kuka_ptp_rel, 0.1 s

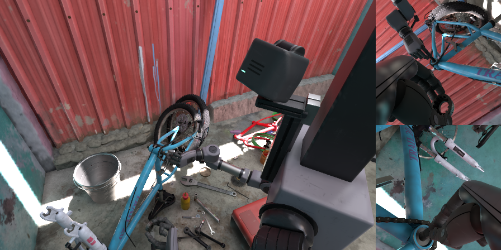R joints -3 4 97 -92 37 7, 554 -133 542, 100 1 0, -1 100 1, 0, tips 14 40 125, 21 49 125, 5 49 124, -11 41 61, -27 38 55. L joints -26 15 110 -66 32 -13, 427 199 515, 100 0 0, 0 100 0, 32, tips 15 -22 124, 22 -69 125, 5 -69 125, -12 -43 56, -28 -40 51. Torso joints 102. Base. Camera 148 463 1335, 35 -69 -64, -89 -46 1

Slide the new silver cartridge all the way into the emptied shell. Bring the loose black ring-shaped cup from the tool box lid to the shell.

R: PTP_REL {A1 0.35, A2 -0.16, A3 -0.39, A4 -0.09, A5 0.04, A6 -0.07}
R: GRIP(0.5)
L: GRIP(17.5)
